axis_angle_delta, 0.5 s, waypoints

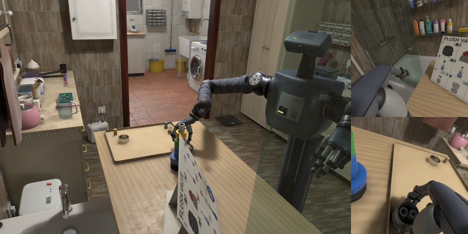R 492 -329 45, 16 20 -97, 79 -61 0, 43, tips 15 17 124, 24 74 125, 6 76 125, -10 40 62, -21 40 55. L 529 341 291, 41 -26 -88, -83 -51 -23, 96, tips 15 13 123, 24 -105 124, 6 -106 125, -10 -40 66, -21 -39 59. Base. Camera 1275 635 727, -55 -73 -40, -81 59 4

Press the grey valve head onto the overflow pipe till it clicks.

right position: 0.3 0.4 6.3; rotation: 0.07 0.09 -0.99 1.9; gripper: 2.8; thumb: 0.1 1.7 -0.3; index: -0.1 -0.9 -0.1; middle: 0.0 -1.0 -0.2; ring: 0.0 0.1 -0.4; little: 0.0 0.0 -0.3
left position: 0.0 0.0 0.0; thumb: 0.0 0.0 0.0; index: 0.0 0.0 0.0; ring: 0.0 0.0 -0.1; little: 0.0 0.0 0.0
base: 0.0 0.0 0.0
